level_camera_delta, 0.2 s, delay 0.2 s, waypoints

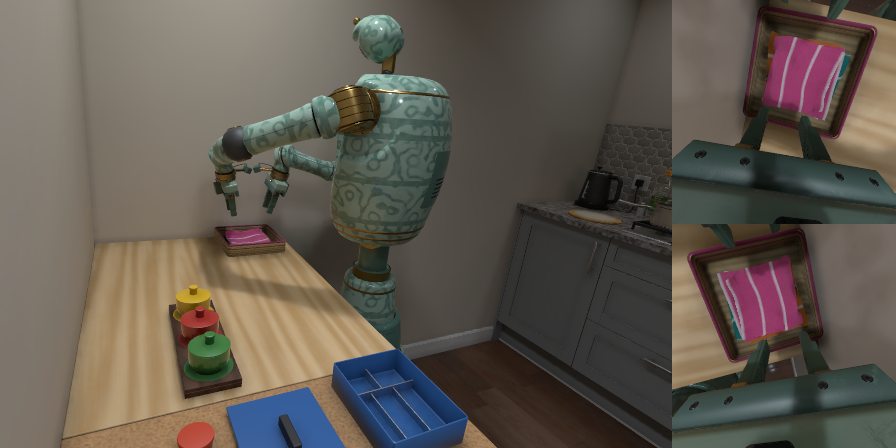R -219 394 1477, -27 96 6, -44 -18 88, 42. L -339 398 1408, 11 96 26, 48 18 -86, 42. Base. Camera 537, 3 28 96, 99 -10 0

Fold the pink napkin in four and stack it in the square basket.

R511490484501500500508 L517487461500500500508 B500500500
